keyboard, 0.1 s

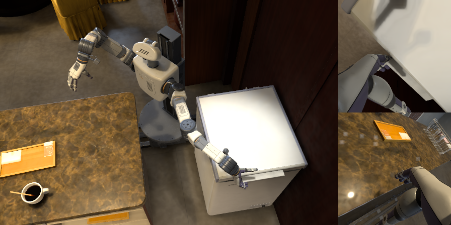R -543 1321 1050, 0 100 0, -69 0 -72, 96, tips 15 -12 123, 21 106 124, 4 106 125, -13 107 122, -28 104 102. L 366 1621 608, 92 38 6, 36 -91 23, 96, tips 15 12 123, 24 -121 117, 4 -107 125, -13 -107 122, -28 -104 102. Base. Camera 2352, -4 84 54, 100 5 0

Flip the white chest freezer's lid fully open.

L> a1 r19 w3 q1 l1 x1 index 0 1 0
